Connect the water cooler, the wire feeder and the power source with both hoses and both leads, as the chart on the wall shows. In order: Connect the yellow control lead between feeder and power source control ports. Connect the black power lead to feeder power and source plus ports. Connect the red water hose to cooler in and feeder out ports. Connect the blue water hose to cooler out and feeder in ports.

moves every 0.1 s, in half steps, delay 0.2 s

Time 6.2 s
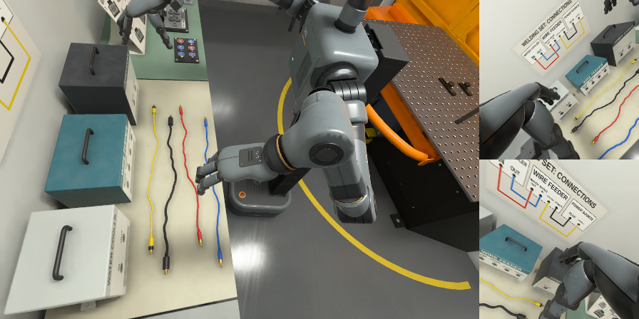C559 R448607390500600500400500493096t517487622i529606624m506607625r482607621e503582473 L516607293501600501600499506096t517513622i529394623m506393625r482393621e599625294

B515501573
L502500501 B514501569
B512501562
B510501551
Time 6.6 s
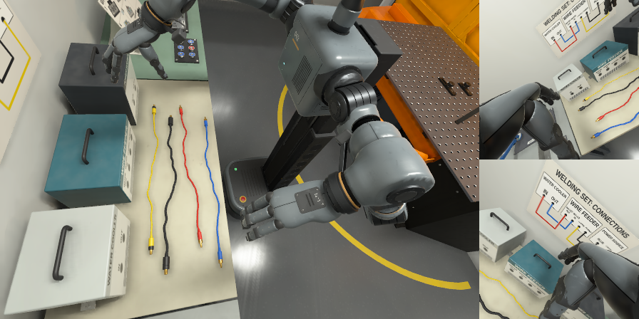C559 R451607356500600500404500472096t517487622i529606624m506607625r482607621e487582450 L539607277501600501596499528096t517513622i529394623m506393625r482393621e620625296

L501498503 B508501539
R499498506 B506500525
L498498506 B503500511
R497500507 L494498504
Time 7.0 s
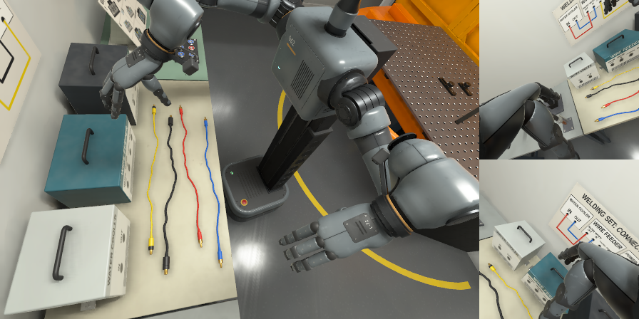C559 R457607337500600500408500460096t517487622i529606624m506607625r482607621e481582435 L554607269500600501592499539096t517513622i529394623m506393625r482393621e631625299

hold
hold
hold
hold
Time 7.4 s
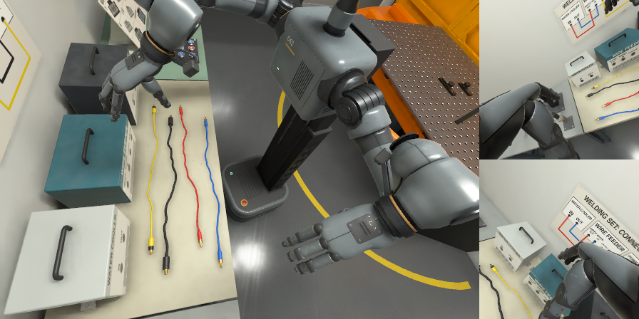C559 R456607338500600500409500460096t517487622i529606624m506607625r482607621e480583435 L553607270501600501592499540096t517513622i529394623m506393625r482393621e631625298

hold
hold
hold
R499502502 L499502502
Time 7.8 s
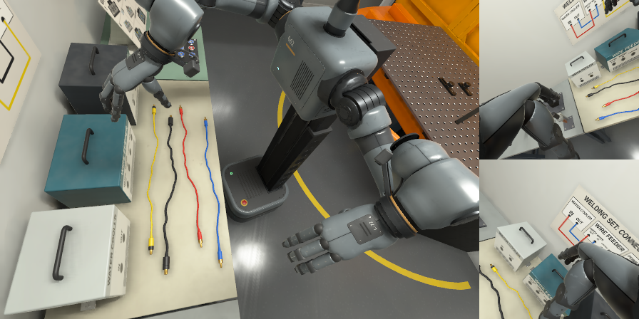C559 R456607338500600500409500460096t517487622i529606624m506607625r482607621e480583435 L554607269501600501592499540096t517513622i529394623m506393625r482393621e631625298

R500514500e500514500 L500514500e500514500
R500530500e500532500 L500530500e500532500
R500546500e500544500 L500546500e502544501
R500552500e499548502 L500552500e503550503
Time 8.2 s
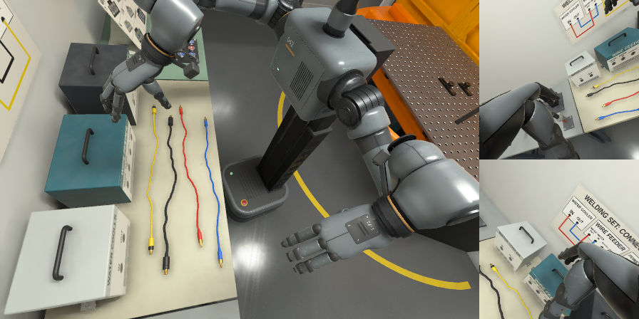C559 R456610338500600500409500460096t517487622i529606623m506607625r482607621e480586435 L554610270500600501592499540096t517513622i529394623m506393625r482393621e631628299

R500552500e499546502 L500552500e501550503
R500546500e500544500 L500546500e500546500
R500536500e501542498 L500536500e497540497
R500522500e501532498 L500522500e496528494
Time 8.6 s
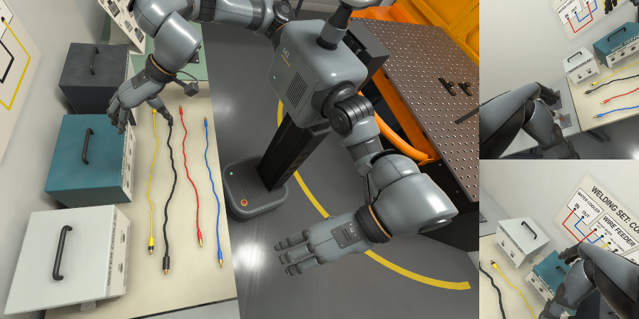C559 R456623338500600500409500460096t517487622i529606623m506607625r482607621e480596435 L554622270501600501592499540096t517513622i529394623m506393625r482393621e632639299

hold
hold
L501500503
hold
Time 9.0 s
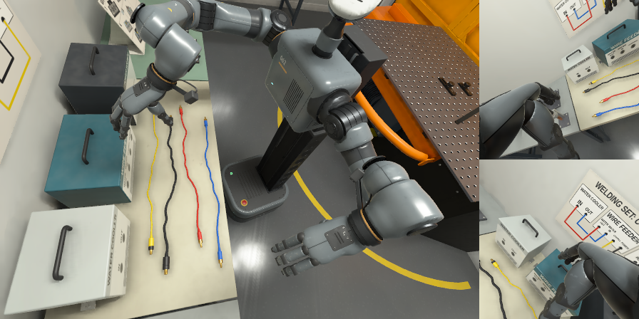C559 R456624338500600500409500460096t517487622i529606623m506607625r482607621e480600435 L553624269500600501592499540096t517513622i529394623m506393625r482393621e631642298

hold
R500502500
Lm500513500r500505501
Lm500539491r502527499
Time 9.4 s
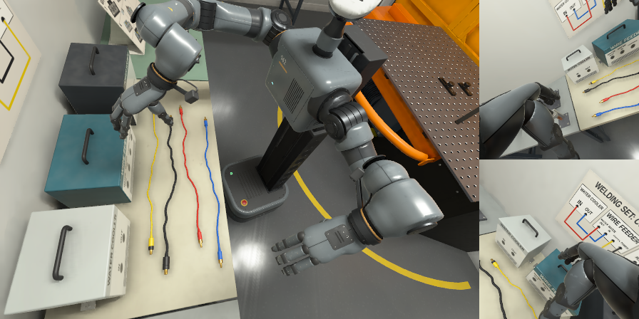C559 R456624338500600500409500460096t517487622i529606623m506607625r482607621e480600435 L553624270500600501592499540096t517513622i529394623m506393625r482393621e631642298

Li500501500m500556469r505559478
Lm500546455r504558453
Lm500523462r502534450
Lm500506480
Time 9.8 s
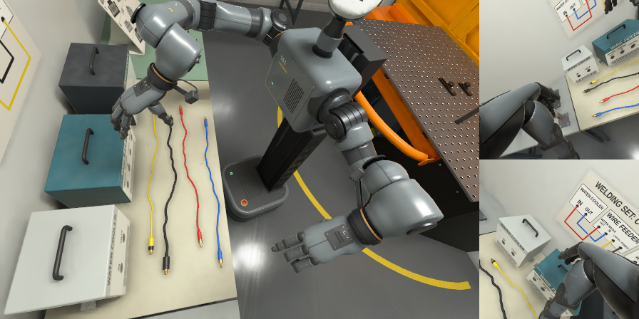C559 R456624338500600500409500460096t517487622i529606623m506607625r482607621e480600435 L554624270500600501592499540074t517513622i529395624m506450595r487451599e631642298

Lm500501493r500501489
Lr500500496
hold
Rm500487500r500495501
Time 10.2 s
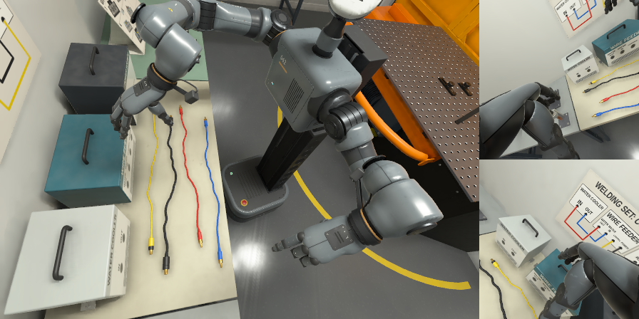C559 R456624338500600500409500460096t517487622i529606624m506607625r482607621e480600435 L554624270500600501592499540071t517513622i529395624m506456575r487460567e631642298

Rm500461491r502473499
Ri500499500m500444469r505441478
Rm500454455r504442453
Rm500477462r502466449
Rm500494480
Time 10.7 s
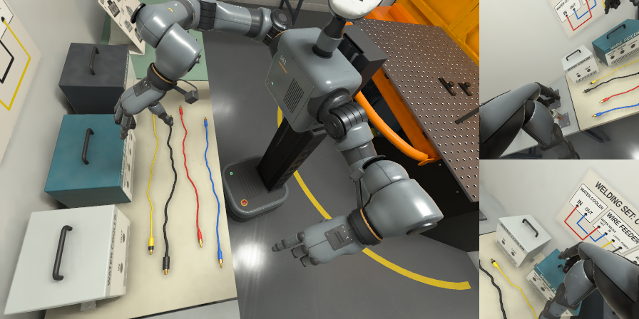C559 R456624338500600500409500460077t517487622i529605624m506556605r486559610e480600435 L553624270501600501592499540071t517513622i529395624m506456575r487460567e631642298

Rm500499493r500499491
Rr500500497
hold
R503502497498500499500
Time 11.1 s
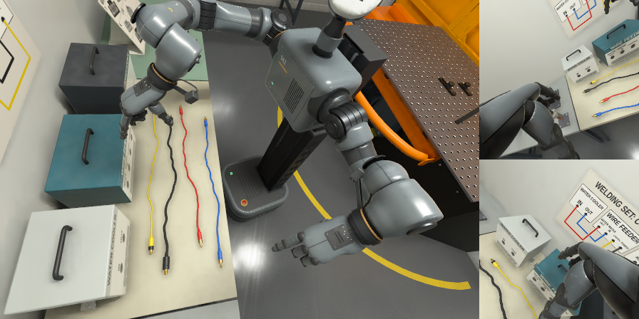C559 R456624338500600500409500460071t517487622i529605624m506544575r487540568e480600435 L554624270501600501592499540071t517513622i529395624m506456575r487460567e631642298

R507508490493500497500
R513516480486498492500
R519524471481498488500
R524530465476500485500e496524505
R532530457469500480500e495532507
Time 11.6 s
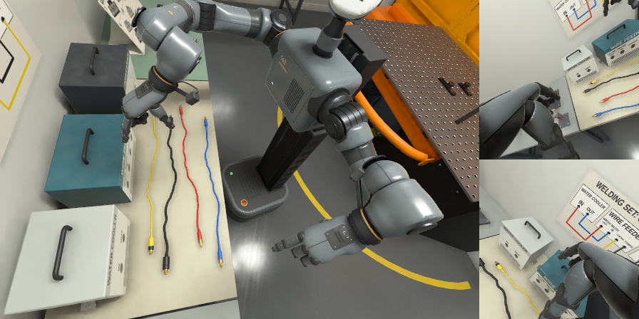C559 R459627334504600493409501459071t517487622i529605624m506544575r487540567e480604435 L554624270500600501592499540071t517513622i529395624m506456575r487460567e631642298

R541532450462500473500e493540510
R551530448458500467500e494550513
R560524447454504461500e494556513
R566516448448506454500e497566516
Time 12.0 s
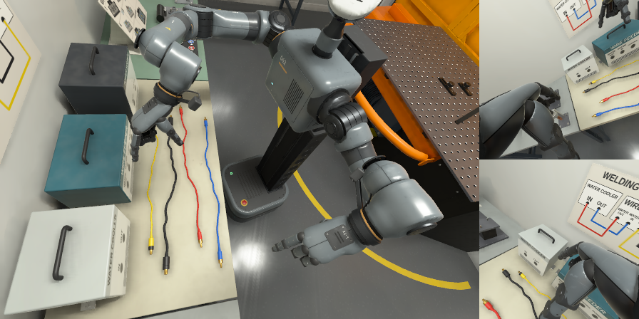C559 R467633324521593470409507458071t517487622i529605624m506544575r487540567e479611436 L554624270500600501592499540071t517513622i529395624m506456575r487460567e631642298

R570506449444508443500e500568515
R571492456441508434500e504570517
R569478466440510426500e508578521
R559462480439514419500e514584523
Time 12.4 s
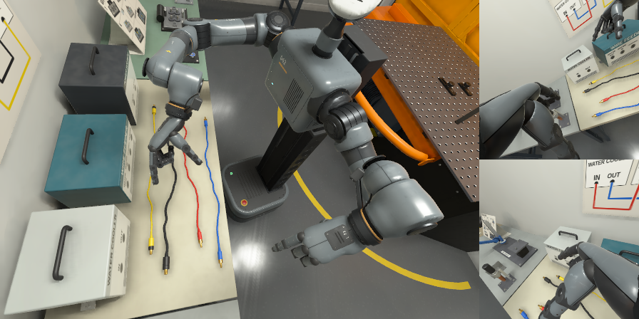C559 R482635311548561438413524457071t517487622i529605624m506544575r487540567e479625439 L553624270500600501592499540071t517513622i529395624m506456575r487460567e631642298

R544450493438516410500e518584525
R527440509438514401500e523584527
R505434528435514394500e530586530
R479436548434514389500e538586534
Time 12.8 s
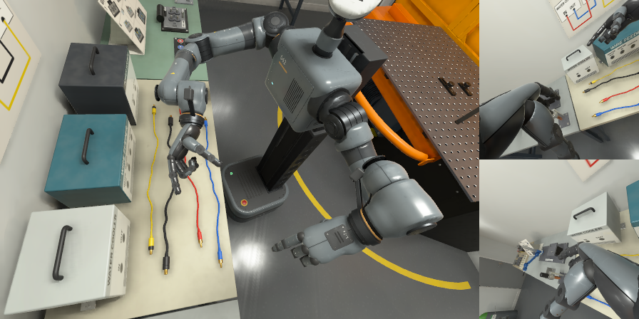C559 R494623307558493419433552448071t517487622i529605624m506544575r487540567e482642444 L554624270501600501592499540071t517513622i529395624m506456575r487460567e631642298

R456444566433514386500e544586534
R435458585433514386500e551584533
R419478602430514385500e557582533
R411498616427514386500e561574535
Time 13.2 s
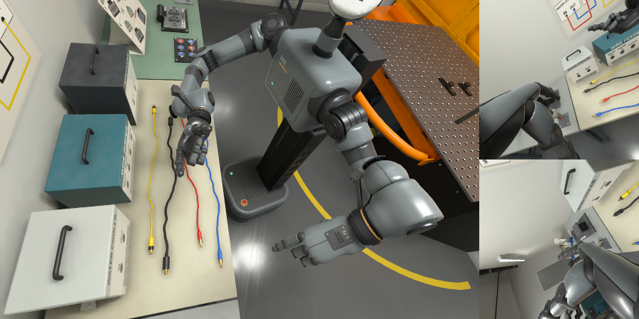C559 R486608319513425436476561424071t517487622i529605624m506544575r487540567e491660452 L554624270501600501592499540071t517513622i529395624m506456575r487460567e631642298

R406526627426518390500e561564535
R406552638421520394500e568560534
R414576644421524401500e571556533
R430596648420528407500e571550533
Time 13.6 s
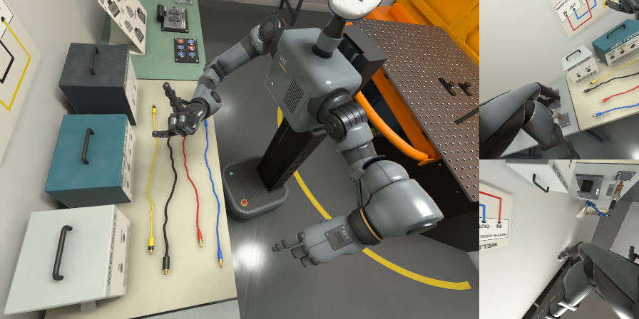C559 R464610346439423483502520402071t517487622i529605624m506544575r487540567e504674460 L554624270500600501592499540071t517513622i529395624m506456575r487460567e631642298

R448612647422534414500e574544530
R468620645424538424500e575536528
R489624637427542432500e572530524
R508624629434546437500e569526521
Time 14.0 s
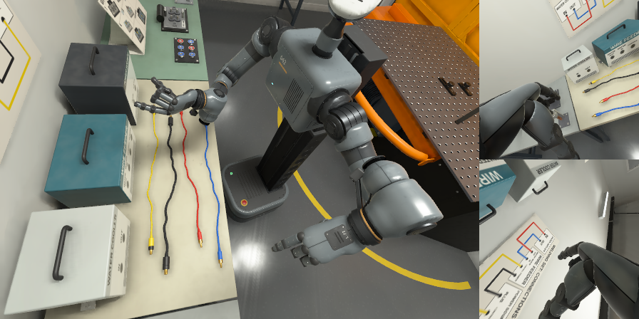C559 R448633379406482529478469408071t517487622i529605624m506544575r487540567e520683467 L553624270500600501592499540071t517513622i529395624m506456575r487460567e631642298

R524618621441550444500e566522518
R537608612446550453500e563516516
R545596598454550461500e559512514
R552584587461548464500e552508511
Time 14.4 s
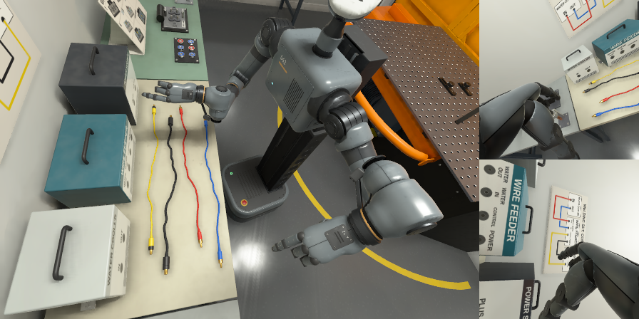C559 R451661407425541552434451443071t517487622i529605624m506544575r487540567e534688473 L554624270501600501592499540071t517513622i529395624m506456575r487460567e631642298

R553572575468544469500e546506509
R551560563473540476500e540504508
R549548554480536481500e534502506
R541538542486530483500e527502503
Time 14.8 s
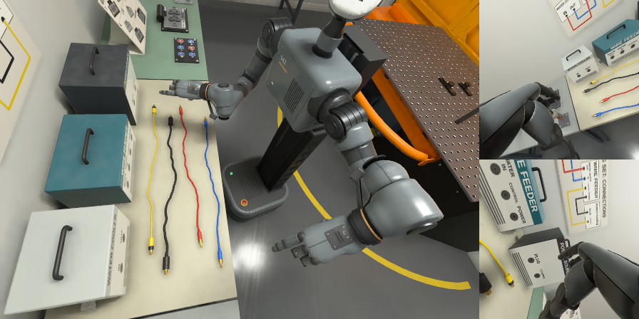C559 R463680425458571556410460482071t517487622i529605624m506544575r487540567e545689476 L554624270500600501592499540071t517513622i529395624m506456575r487460567e631642298

R533528529488524486500e519500502
R524518521493516491500e513500501
R514510513498508495500 L500500500
R505504504498504499500
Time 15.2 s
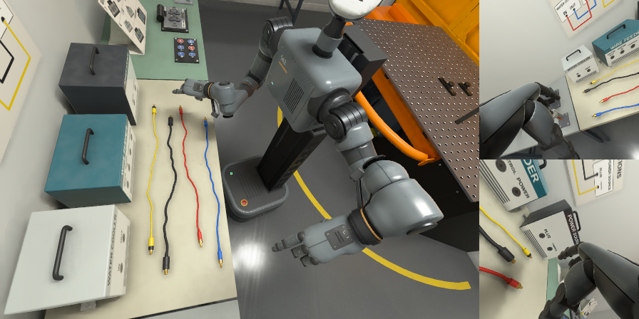C559 R472688434477581554405470505071t517487622i529605624m506544575r487540567e550689478 L554624270500600501592499540071t517513622i529395624m506456575r487460567e631642298

hold
hold
R494500498t500503501i499492502 L488508503t500497501i499508502e512490503
R490504498t500508502i499487502e506504487 L473518506499500502500t500492502i499513502e520482504
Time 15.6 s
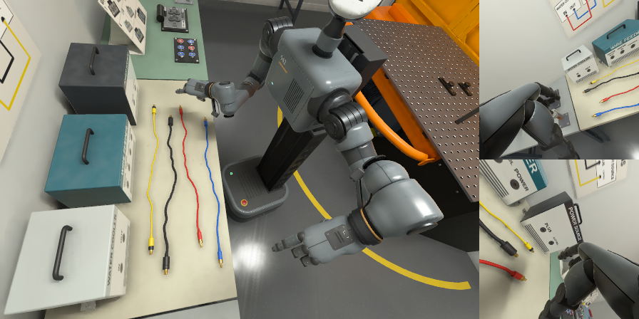C559 R473689435479582554405471508071t517487622i529605624m506544575r487540567e550689477 L554624270500600501592499540071t517513622i529395624m506456575r487460567e631642298

R483508499t500512501i499485498e509506480 L457530510498500504500t500488501i499515498e515492506
R477510497t500510501i499489495e504504480 L444542513496500509500t500490501i499511495e504508506
R470510494t500510498i499490489e494502484 L431552514497498516500t500490498i499510489
R467512495t500511491i499489486 L424560515499496522500t500489491i499511486
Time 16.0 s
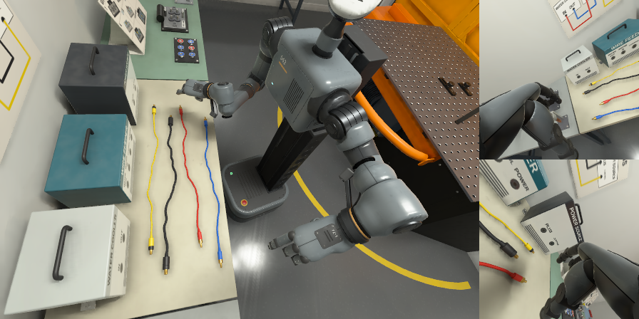C559 R471690434480582554405471508053t517497624i527589624m506544575r487540567e551690474 L547629271499600500592501540053t517503624i527411624m506456575r487460567e634640299

R467514495t500512486i499489490 L423564517502496527500t500488486i499511490
R467512495t500511486i499490495 L424564520503496529500t500489486i499510495
R467510495t500510492i499491499 L424566520503496529500t500490492i499509499
R467512495t500510497i500494500 L424566520503494529500t500489497i499506500
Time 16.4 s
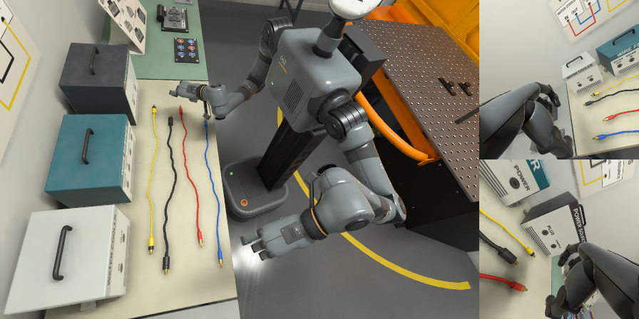C559 R464693433480582554405471508031t517512613i527575610m506544575r487540567e548690472 L530642274483599500589515543031t517488613i527425610m506456575r487460567e634648302

R466512494500500500500i500498499 L424568520502492525500t500493499i500502499e477558523
R466512494t500504498i499493497m500500499r500500499 L424568520499492522500t500496498i499507497m500500499r500500499e465560522
R466512494t500498500i500499500m500499500r500500499 L422570519494492515500t500502500i500501500m500500499r500501500e456554516
R467514495t500501500m500499500r500501500 L424570520489492506500t500499500m500501500r500500501e448548510
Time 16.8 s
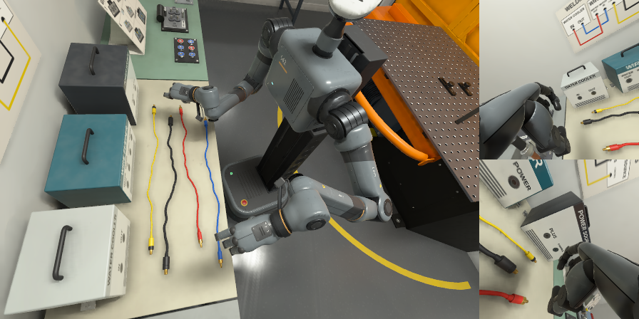C559 R457695432480582554405471508017t517523608i526568609m506544575r487540567e543690469 L513656278465594501583530548017t517477608i526432609m506456575r487460567e629659306

R467514495t500503500i500499500m500500499r500501500 L424570520483492499500t500498500i500501500m500501500r500499500
R467516497500498500500t501512497i499490496m500500497r500500498 L421570521477492492500t501489497i499510496m500500498r500500498
R467516497t500501500i500499500m500501500r500499500 L424568520471494486500t500499500i500501500m500499500r500500499
R469516496t500499501i501504502 L429566518471494481500t500501501i501496502r500500501
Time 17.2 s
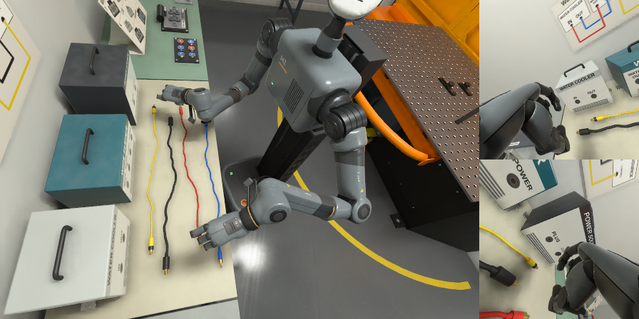C559 R449698430480582554405471508013t517525607i526565608m506543574r487541566e539690467 L497671281463592490579537549013t517476607i526435608m506457574r487459567e616668307

R474514495500500500500m500500502 L436562516472494479500
R476514496 L440558513470494478500m500500501r500500501
R476516496 L441558512470496478500
R476518496 L440560513470496478500
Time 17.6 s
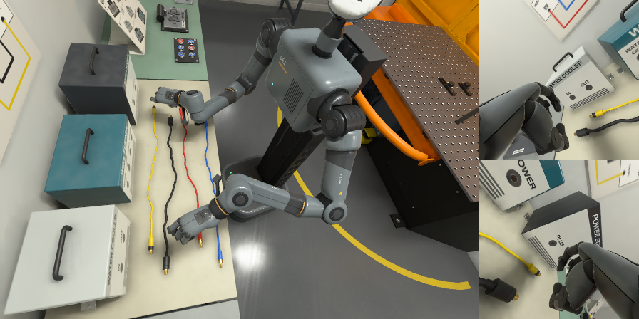C559 R443701429480582554404472508013t517526608i526566609m506544575r487540566e535689465 L482686284478592469582535545013t517474608i526434609m506456574r487459567e598672308

R477522497 L435564514471496481500
R477524497 L433568510472498484500e419500522
R482524497 L440562507480500487500e430496520
R486520498 L453552504490500493500e446496518
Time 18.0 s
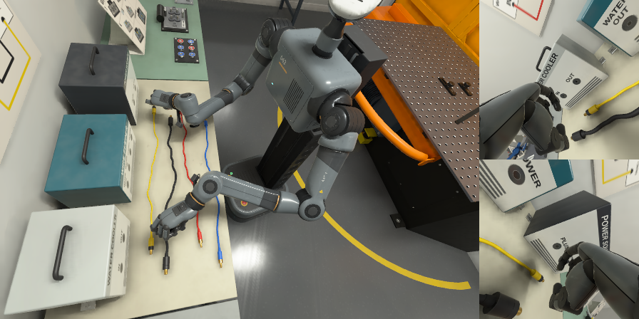C559 R438706429480582554404471508013t517526608i526567609m506544575r487540566e532688464 L469699286494586449586531541014t517475608i526433609m506456575r487460567e580673312

R494514499 L468538499496500498500
R497508501 L481524498
R498504499 L492512499
hold
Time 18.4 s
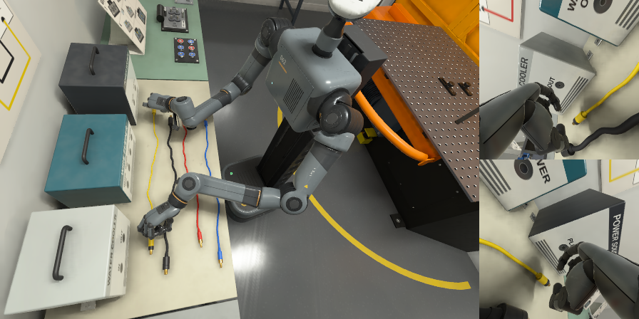C559 R435710428480582554404471508013t517526608i526567609m506544575r487540566e532688463 L460709286499581442587529539014t517475608i526433609m506456575r487460567e571672315

hold
hold
R491510501 L491510501
R480522500 L481524503501498498500
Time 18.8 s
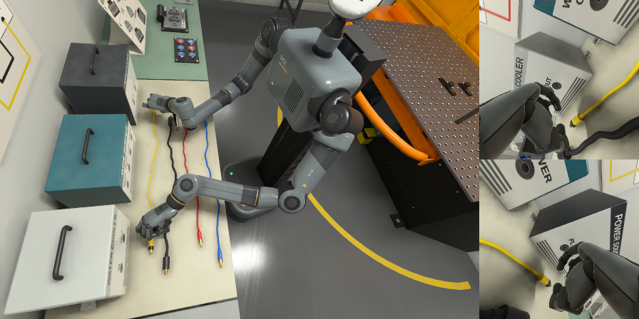C559 R435710428480582554404471507013t517526608i526567609m506544575r487540566e531688463 L459710286498582442587529539014t517475608i526433609m506456575r487460567e571673315

R477536499500502500500 L478540506
R480546500 L481550505500498500500
R489544500 L488548502
R496536498 L496538500
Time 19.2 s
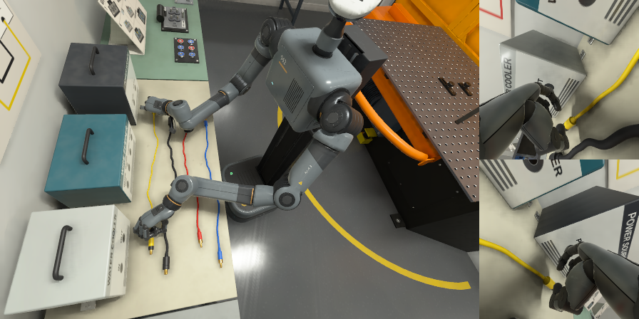C559 R430717428480582554405471509013t517526608i526567609m506544575r487540566e529687462 L455718287500582442587528540014t517475608i526433609m506456575r487460567e566673319

R500524500 L500528500502500501500
R500518500 L503526497
L502524494
Lt504501501
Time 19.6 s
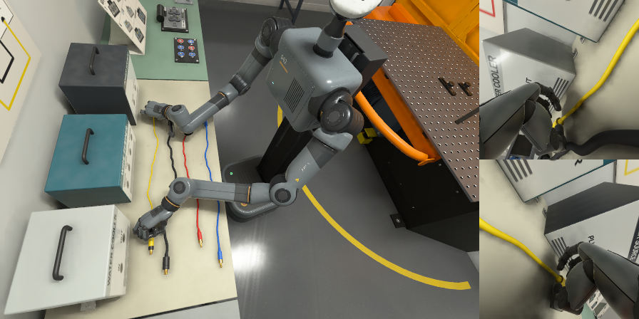C559 R430722428480582554405471508012t517527607i526567609m506544575r487540566e529687461 L455722288500582443587528540013t514474607i526433609m506456575r487460567e564673321

Rt501504501i500495500 Lt504496501i500505500
hold
Ri499495500 Lt504496500i500505499
Ri499495500 L501520492t504496500i500505500
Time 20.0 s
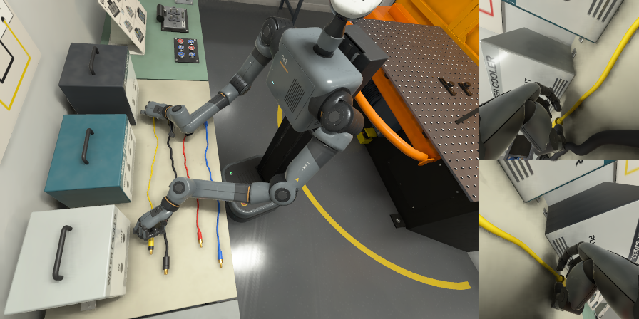C559 R430723428480582554405471508007t516530607i525563609m506544575r487540566e529687461 L455722288500582443587527541010t513473608i525437609m506456575r487460567e563673321

Rt501501500i499495499 Li500505500
Rt501501500i499494499 Lt504496500i500505500
Rt501502501i499495500 Lt504496500i500505500
Rt501503500i499495500 Lt504495500i499505500
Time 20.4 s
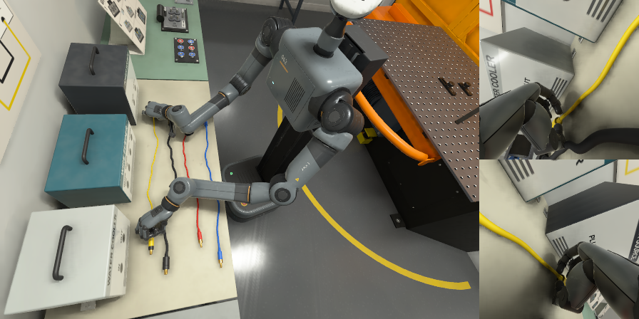C559 R430723428480582554405471508002t516532607i525557609m506544575r487540566e529687461 L455723288501582443587527541006t513472608i525443609m506456575r487460567e564673321

Rt501504500i499495500 Lt504494500i499505500
Rt501501500i500499500 Lt504494499i499505499
Rt502505498i500495497m500500499r500500499 Lt504493499i499505499
Rt503511495i499489493m500500497r500500497 Lt505493500i500504499
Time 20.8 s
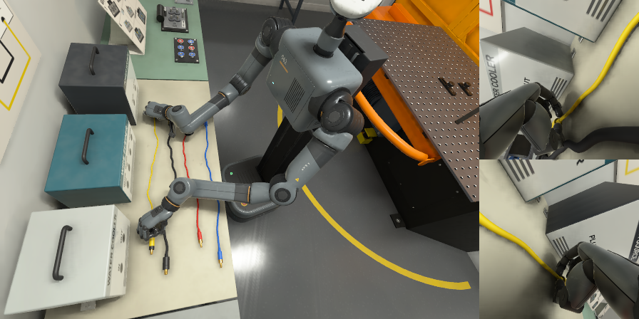C559 R430723428480582554405471508000t516534607i524553609m506544575r487540566e529687461 L455723288500582443587527541001t513470608i524449609m506456575r487460567e564673321

Rt503516493i499485490 Li500503499
Rm500500497r500500497 Lt505495498i500503498
Rm500500497r500500497 Lt505489495i499509494m500500497r500500497
Rm500500497r500500497 Lt506484492i499513490
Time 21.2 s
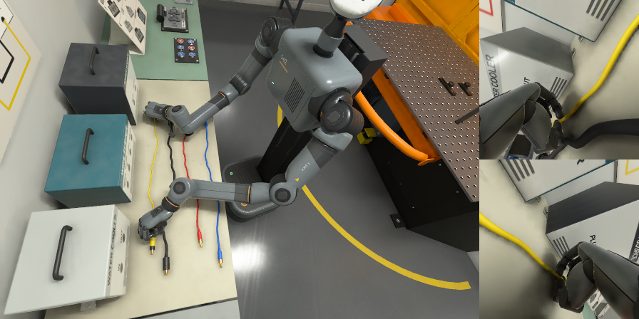C559 R430723428480582554405471508000t516535607i524552608m506544572r487540563e529687461 L455723288500582443587528541000t513467609i524451609m506456575r487460567e564673321

Rm500500497r500500497 Lt507482491i499515489m500500497r500500497
Rm500500497r500500497 Lm500500497r500500497
Lt508482492i499514489m500500497r500500497
Rm500500497r500501498 Lm500500497r500500497
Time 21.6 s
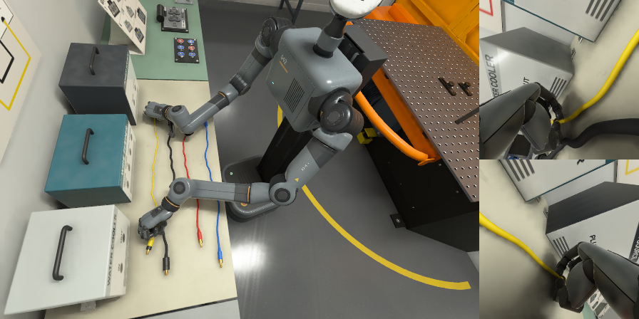C559 R430723428480582554405471508000t516535607i524552609m506544568r487540559e529687461 L455723288500582443587528541000t512465607i524454608m506456571r487460563e564673321

Lt508483492m500500497r500500497
R498500499 L501506494m500500497
R498490499m500501498r500501499 L502490494m500500497r500499497
R500472500501498498500t503513494i499487492e497500512 L506468501498502499500m500500497
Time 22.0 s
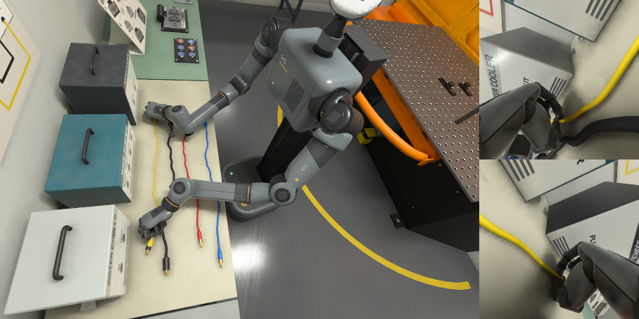C559 R430723428480582554405471508000t516535607i524552609m506544565r487541558e529687461 L455723288500582443587528541000t512465607i524454608m506456567r487460559e564673321

R506456502503494499500t502508497i499491495m500501498r500501499 L510444511498508499500t507485493i499511491m500500497
R512446507504488495500t502507497i500493496r500501499 L518428525499516497500t507489496i500508494m500499498r500499499e533494469
R517440512508478492500 L521422537498526495500t506491496i499506495
R517440512511470490500t502507497r500501500 L522426544498532490500t506490495i499508494r500499499
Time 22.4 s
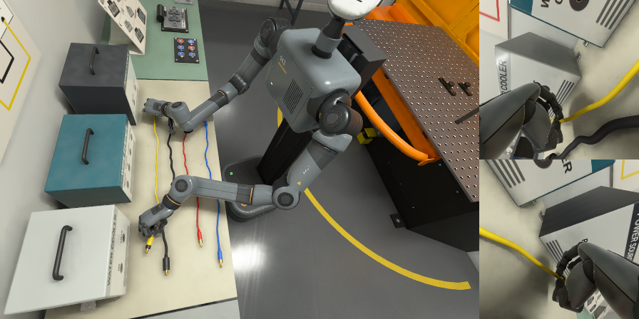C559 R431715428479581554404473503000t516535607i524552609m506545563r487542556e529688464 L456713290497582443590527535000t512464608i524453608m506456564r487458557e569673317

R519444512512468488500t502509496i499491494 L523432549499532491500t507488494i500509492
R518444514512468488500t502510496i499490494 L521436557499532491500t507487493i499510491
R521444518510468487500t502512495i499488493 L519440563499534491500t507485492i499512490
R523446518510468487500t503513494i499487492 L518448569498534490500t507484491i499513489
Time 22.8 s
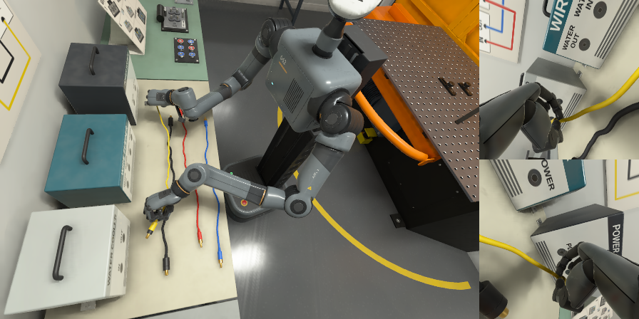C559 R435702431473579555404482479000t516535607i524552609m506545563r486543556e532687473 L461698300488582444597522512000t512464608i524453608m506455563r486457556e577671310

R524446521511468490500t503515493i499486490 L513456575498532490500t508483491e504482480
R521450527511468490500t503516492i499485489 L508466582500532489500
R522452531510468487500e501482553 L503474584500534489500
R518460538510468487500 L500482587499534491500t507485492i499512490
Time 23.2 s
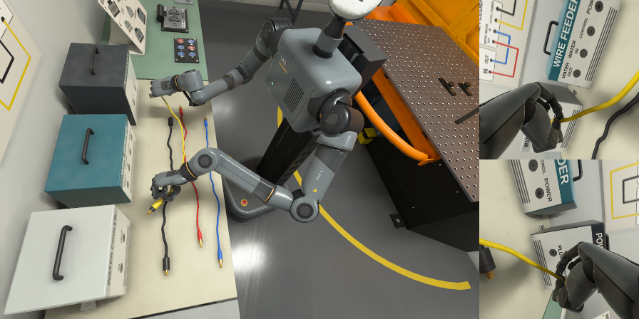C559 R439691436466577554411492455000t517535607i524552609m506545563r486543556e534685483 L463688316480582447598516487000t512464608i524453608m506455563r486457556e578667306

R514470548510468487500 L495490587499532491500t507484491i499513489
R506488553512468488500 L491500587499532491500t507485492i499512490
R495510552512468488500 L486508588499534491500t507484491i499513489
R487532545509470489500 L483518584499534491500t507488494i500510492
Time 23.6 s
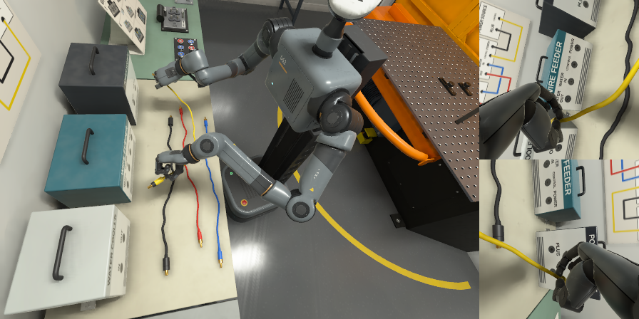C559 R442684446460576551425505434000t516535607i524552609m506545563r486543556e536680495 L462686336472583452592509463000t512464608i524453608m506455563r486457556e573666307

R481544533509470489500 L479526580499532491500t507487494
R476550525512468488500 L475536574499532491500t507486492i499512490
R471552516512468488500 L469544567499534491500t507484491i499513489
R467554510509468489500 L463554556501534492500
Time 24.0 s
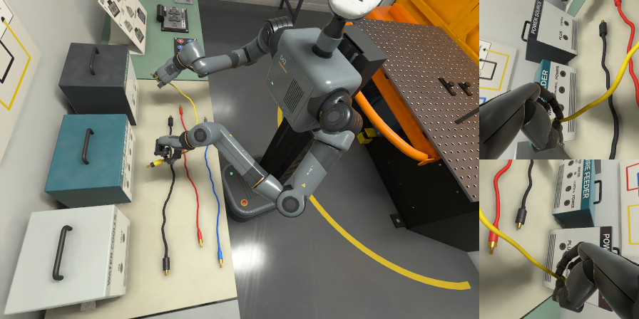C559 R437694454454576547446518418000t516535607i524552609m506545563r486543556e538674505 L456692355466585459579502439000t512464608i524453609m506455563r486457556e565665310

R465552505509468489500 L458562543501534494500i499514489
R463546499508472491500 L453562528501528494500
R464534498505482493500 L452552514500518496500
R468524497502492496500 L457538503501510498500
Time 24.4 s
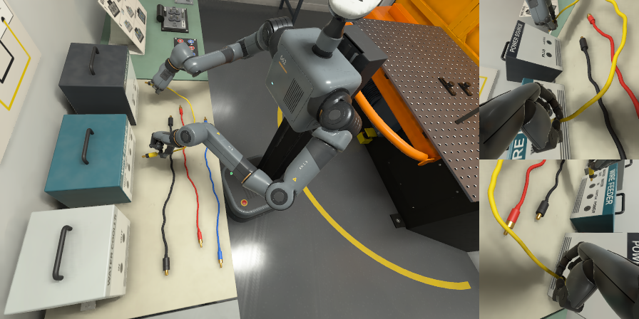C559 R431704454451576542465527410000t516535607i524552609m506545563r486543556e531669508 L448704364463587467565498424000t512464608i524453609m506455563r486457556e556663315

R477514497 L468522497
R488506497t503514493i499486491 L482510497
Rt502509496i499490494 Lt507485492i499512490
Rt502507497i500492495 Lt506490495i499508493
